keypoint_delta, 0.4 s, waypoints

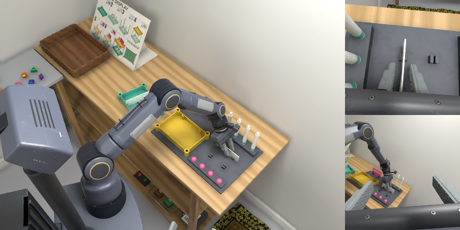R 53 881 295, 37 7 93, 85 -43 -31, 110. L 255 1284 791, 34 86 -37, -72 -1 -69, 26. Base. Camera 1327, 0 79 61, 100 0 0

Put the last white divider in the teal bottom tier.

R500500500 L500500500518500518481500482 B500500500
